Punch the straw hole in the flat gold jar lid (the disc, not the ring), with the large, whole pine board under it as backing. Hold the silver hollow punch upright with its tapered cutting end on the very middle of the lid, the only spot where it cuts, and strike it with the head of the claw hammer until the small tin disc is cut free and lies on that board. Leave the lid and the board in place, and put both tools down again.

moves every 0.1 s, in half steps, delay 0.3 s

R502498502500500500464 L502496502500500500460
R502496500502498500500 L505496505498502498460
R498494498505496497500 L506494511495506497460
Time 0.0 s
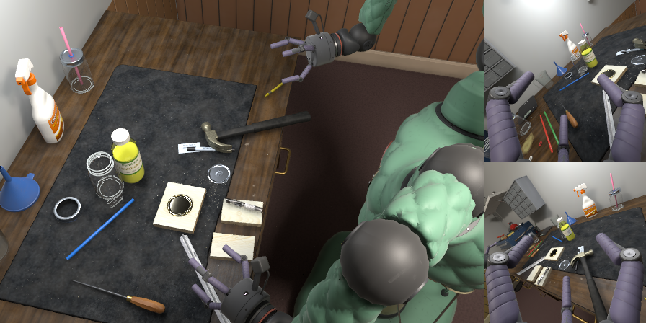C555 R525717485405507470469497595102e612631509 L480721343429507571571510570102e541631305

R493492495513492491500 L511490524490514492500
R486490493519486484500 L516486540484522489460
R482488489524482479500 L521484551478528484474
R479488488528478476500 L524482558474532481500
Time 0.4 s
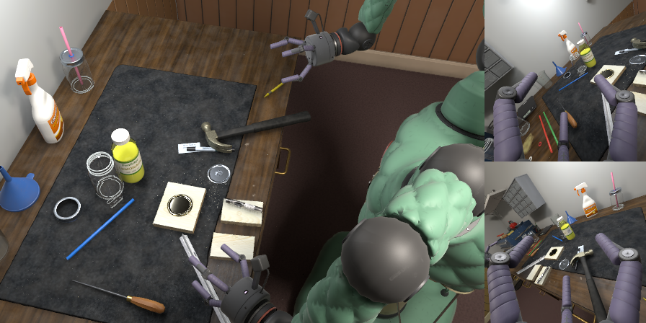C555 R524717485406510468467495594088e612629508 L480721345432510572573510567078e541630305

R479486488529478474500 L527480562473534479500
R477486488531476473500 L530478567475534478500
R477484488531476473500 L530478569475532477500
R475484489531474473500 L531476573475530477500
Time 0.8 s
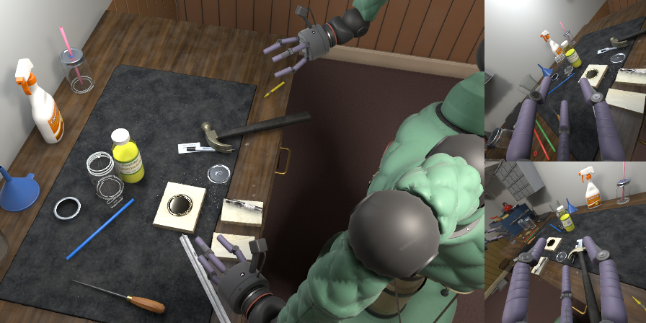C555 R520716483412526460456487589066e612621504 L483718354446526580584510553052e543620311

R475484489531474473500 L532476577471528475500
R475484489531476473500 L535472581468524474500
R475484489532476475500 L535472583466520474500
R475484489532476475500 L535472581462514475500
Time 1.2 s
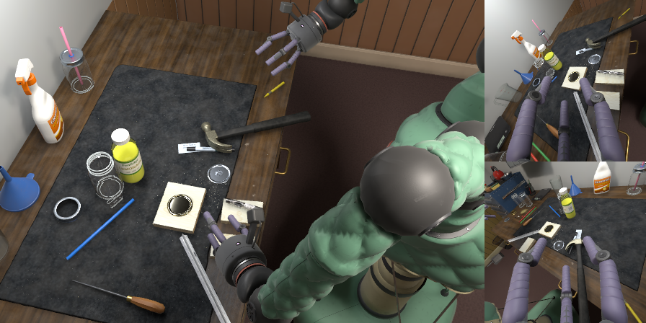C555 R516714481424546455441480578066e610613499 L488715365465544583593504537052e546609319

R475484489531476473500 L532474579461510477500
R475484489531478473500 L530474576457506480500
R476484491531478473500 L528476570456504484500
R478484490531480473500 L527478562454502487500
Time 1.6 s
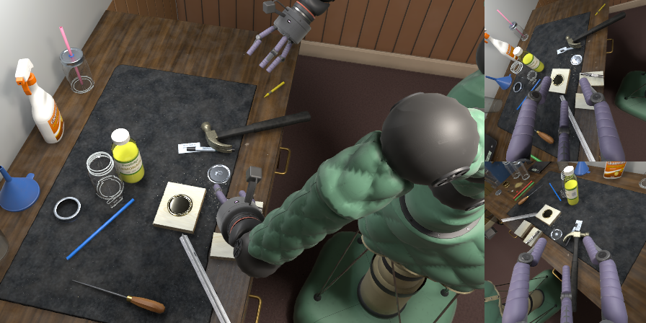C555 R512712479438565455428477565066e607607494 L493712379481564574596497527052e552599329

R478484492531480473500 L524480556457500488500
R480486492529480474500 L520480551457500490500
R480486494529480472500 L520480549458500492500
R482486493529478472500 L520480547456502493500
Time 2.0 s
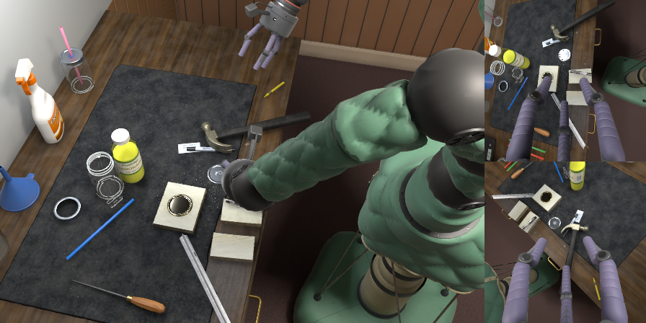C555 R507710477455580461417478552066e601604489 L497709390489582556596495526052e558592336

R483486495529478472500 L519482545456502493500
R485486495529476470500 L517482544454504493500
R483486495529476470500 L516482540454504493500
R485486495527476470500 L516484538454504493500
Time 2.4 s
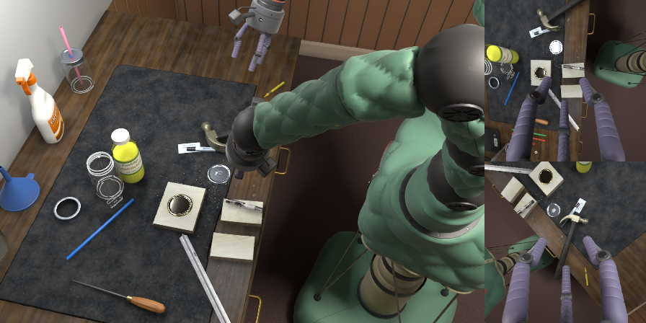C555 R504708476472591470409485538066e594605484 L501706398494594535597497526052e558589342

R487486495523480473500 L513484534458504494500
R491488496518484480500 L511486526467502497500
R493490497514490487500 L510488518477502498500
R498492498507494493500
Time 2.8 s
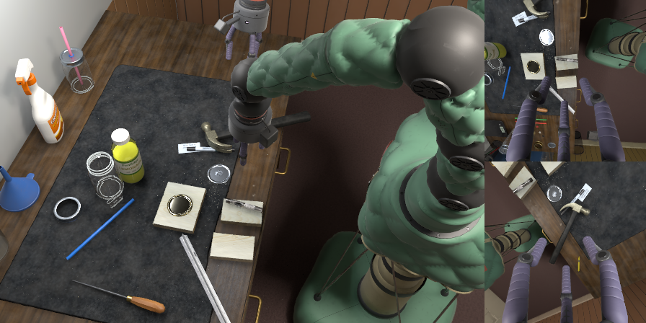C555 R501706475492598482403496524066e585608479 L503704404499599510597499524052e554589350

R502496498
hold
L502498500
hold
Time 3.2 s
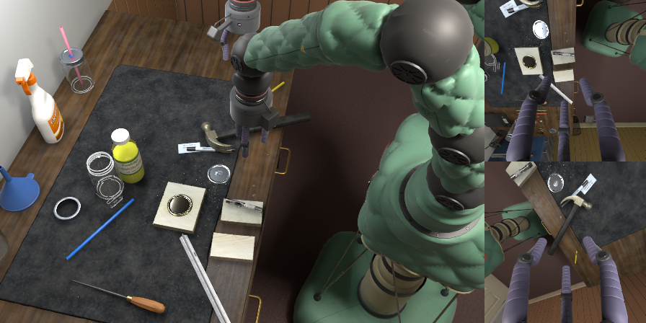C555 R500705474498599487402501519066e581610476 L504703407499600500597501523052e552590354

hold
hold
R504496499 L504496501
R506494499 L506494501
L506494501500500498500
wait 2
L502498500
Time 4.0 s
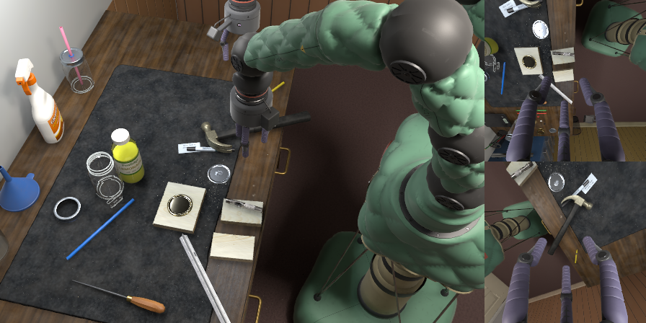C555 R500705474499599487402501519066e582610476 L504703407499600500597501523052e553590354

hold
R502498502
R502502502 L502502500
R502510502e496518501 L502510500e495514503
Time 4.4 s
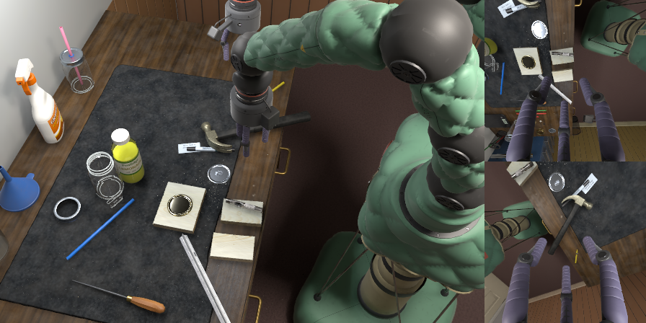C555 R500705474499599487402501519066e582609476 L504703407500600500597500523052e552590354

R502524500e496530501 L502524500e496528503
R502536500e496544501 L502536502e496542503
R502548500e496554501 L502548502e495550503
R502558500e494560501 L502558502e491556506
R504560499e494560501 L504558499e493556506
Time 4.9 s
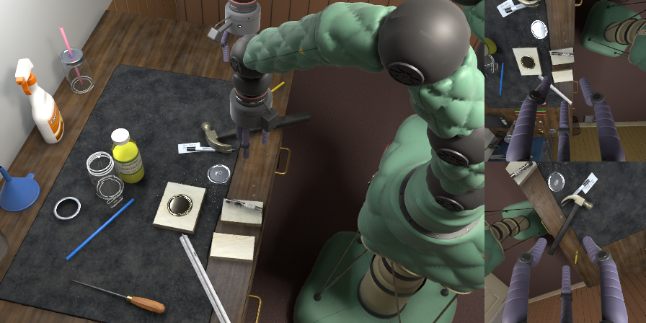C555 R500708474499599487402501519066e581613476 L504705406500600500597500523052e552593354

R502552502e494554501 L504552499e495552503
R504544501e496550501 L502544500e496548503
R502538502e496546501 L502538500500500502500e496544503
R502536500e496544501 L502536502e496542503
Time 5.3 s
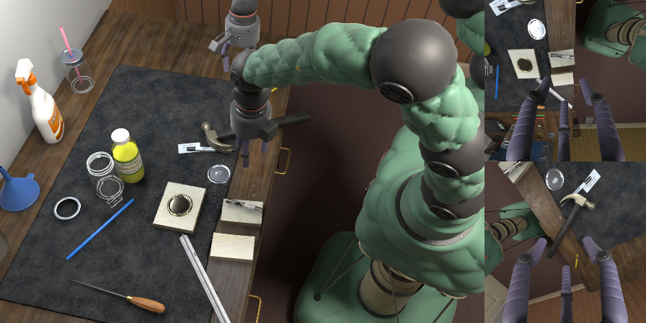C555 R500717474499599487402501519066e581622476 L504715407500600500597500523052e551602355

R502538500e496546501 L502540502e496544503
R502542500e496550501 L502542502e495548503
R502548500e496554501 L502548500e495552503
R504550499e496556501 L502548500e495554503
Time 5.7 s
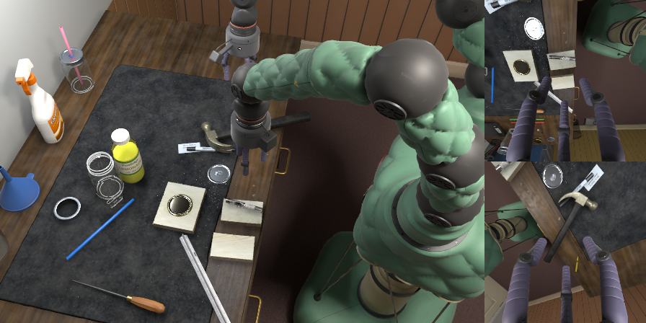C555 R500724474499599487402501519066e581629476 L504722407500600500597500523052e552609355

R504548499e498556500 L504550499e496556503
R502548500e498558500 L502550500e496556503
R502550500e496560501 L504552499e496556503
R502554500e496560501 L502552500e495558503
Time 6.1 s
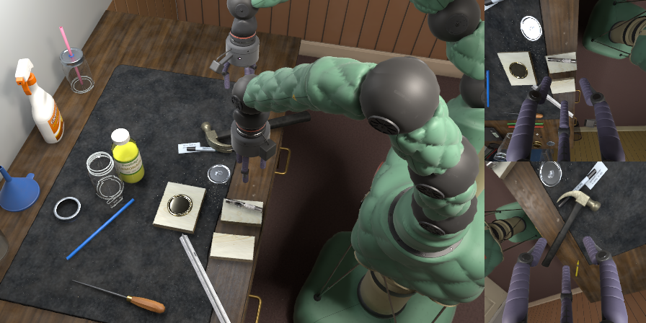C555 R500732474499599487402501519066e581637476 L504730407500600500597500523052e551617355

R502552502e496560501 L502552500e496558503
R502552502e496558501 L502550500e496558503
R502550502e496558501 L502550500e496556503
R502550500e496556501 L502550502e495554503
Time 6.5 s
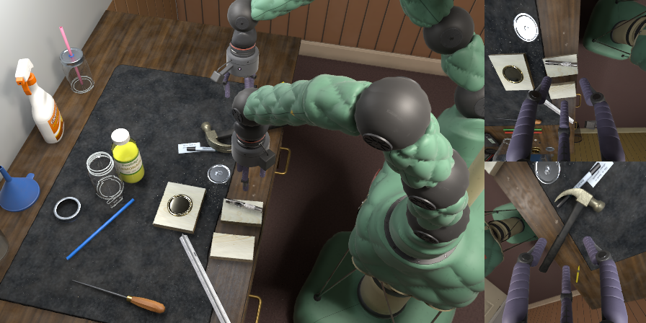C555 R500741474499599487402501519066e581646476 L504739407500600500597500523052e551626355

R502550500e496558501 L502550502e495556503
R502552500e498560500 L502550502e496558503
R502548500e500560498 L502546500e500558500
R504540499e500554498 L502538500e504554499
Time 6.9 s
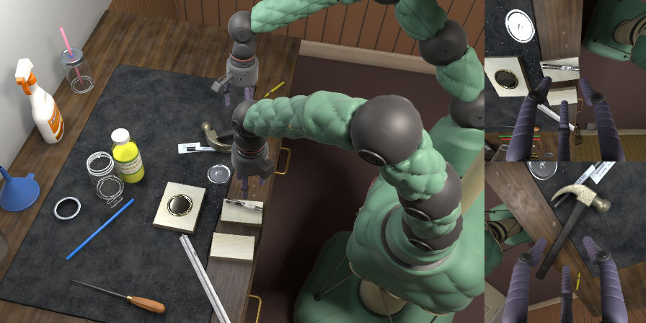C555 R500750474499599487402501519066e581655477 L504748407500600500597500523052e551635355

R502526500e500540498 L502526500e502540500
hold
hold
L502500500
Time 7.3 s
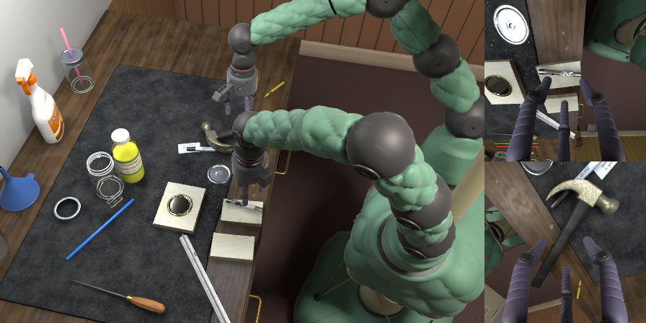C555 R500758474499599487402501519066e581663476 L504755407500600500597500523052e552643354

hold
hold
R502508500 L502510502
R500520498 L502520502500502500500
R497538496 L501540504
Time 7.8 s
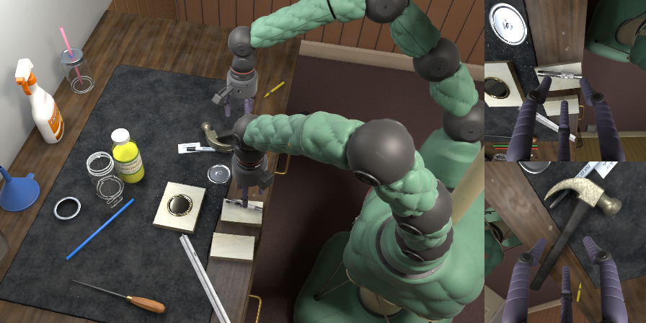C555 R500759474499599487402501519066e581664476 L504757407500600500597500523052e552644354

R493550497 L499552506500504500500
R493554497 L499558506500504500500
R495550497 L499554506500504500500
R498540498 L501542504
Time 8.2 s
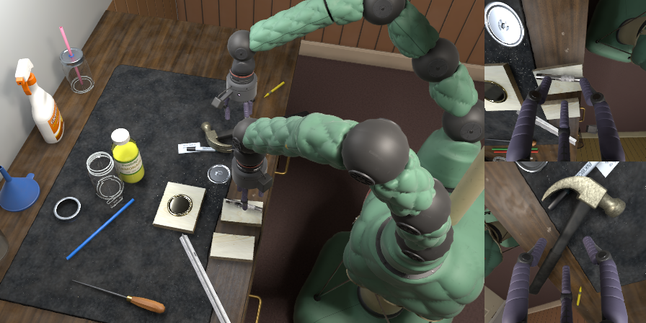C555 R499764474499599487402501519066e579666477 L504762407500600500598500522052e549646356

R502530498 L502532502
R502520500 L502522500
R502512502 L502514500
R502506502
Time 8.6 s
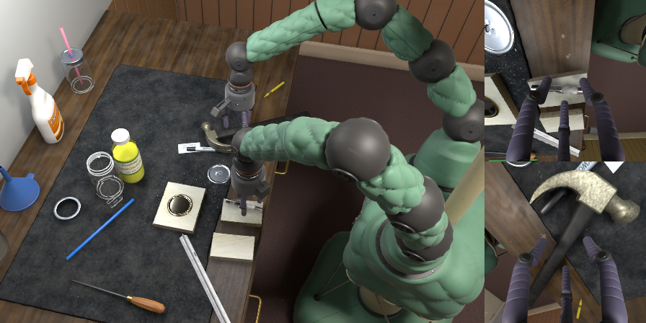C555 R498772474499599487402501519066e576670477 L503770408500600500598500520052e545649359

hold
hold
hold
hold
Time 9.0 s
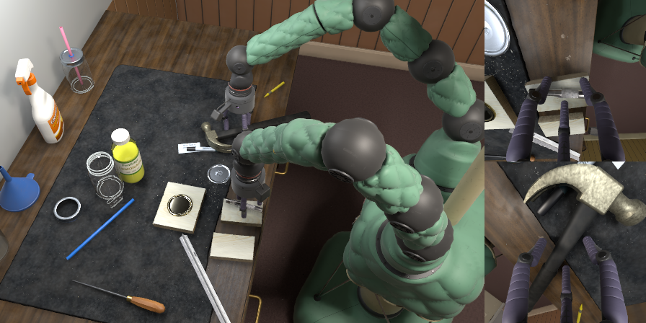C555 R498774474499599487402501519066e576671477 L504772408500600500598500520052e544650360

R502502500
R502504500
R502504500
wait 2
R503500495 L502500498
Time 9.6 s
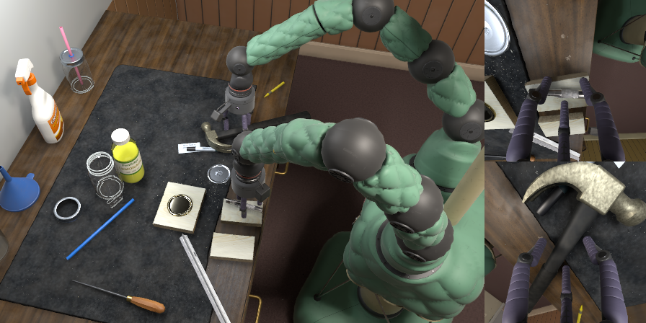C555 R499774474499599487402501519066e576671477 L504772408500600500598500520052e544650360

R503498493500498502460 L499498494500500500490
R505496493500498502460 L499498494500500500490
R503496493500500500460 L501498496500500500460
L502498498500500500460
R502498498500500500460 L502498498500500500460
R502500498498500500460 L502498500500500500460
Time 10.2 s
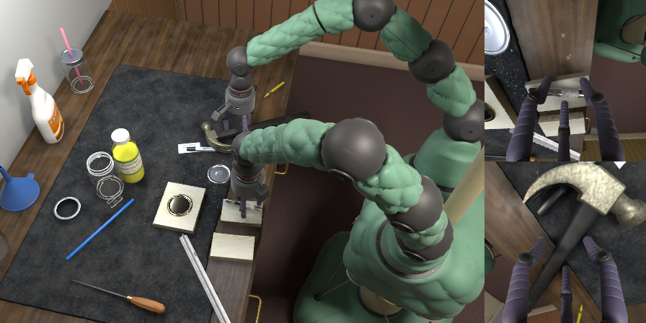C555 R499774473498599487402501519066e576670477 L503772407500600500598500520052e544650359

R502500498498500500490 L502500500500500500465
R502500500498500500490
R502500500500500500490
hold
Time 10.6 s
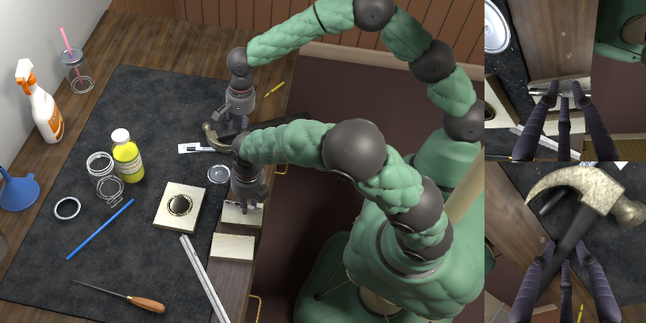C555 R499774473499599488402501519038e576670477 L503772407500600500598500520023e544650359

hold
hold
L504500499
hold
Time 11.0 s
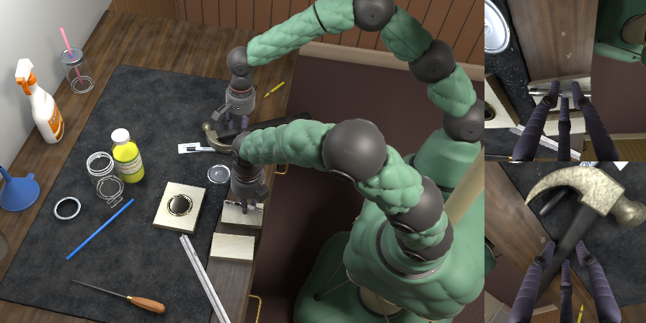C555 R499774473498599487402501519038e576670477 L503772407500600500598500520022e544650359

hold
R502496500 L504494499
R502488500 L502486500
R502466500 L502466500
R502440500 L500440500
R500410500 L502416500
R500392500 L504402501
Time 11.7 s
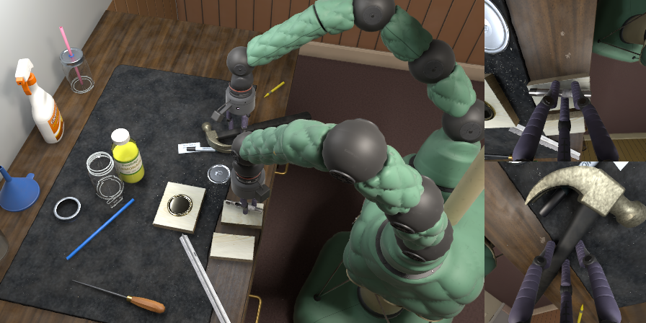C555 R499773473499599487402502519038e576670477 L503770407500600500598500520022e545649359

R502404500 L502412502
R502424500 L502432502
R502456500 L502458500
hold
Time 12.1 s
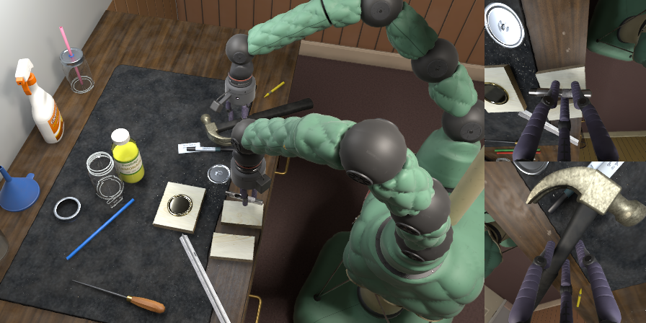C555 R499759473499599488402501519037e580664475 L503757407500600500598500520022e552644355

R502486502
hold
hold
R502492500498500502500
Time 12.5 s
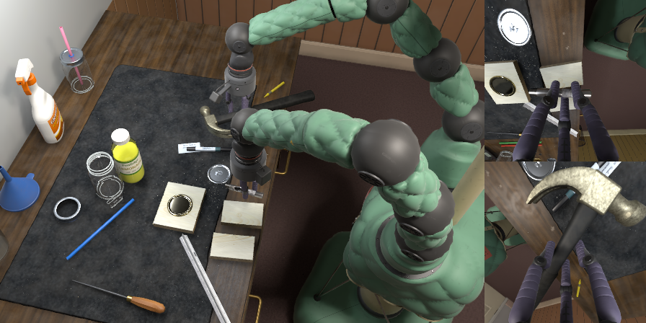C555 R499754473499599488402502519037e581663474 L503752407500600500598500520022e554643353

R502494500
hold
R502494500498500502500 L500496500502498500500
R501490496495502503500 L498494500504494499500
R502488489490504502500 L490492502510486498500
R500484482484506503500 L484490501518478496500
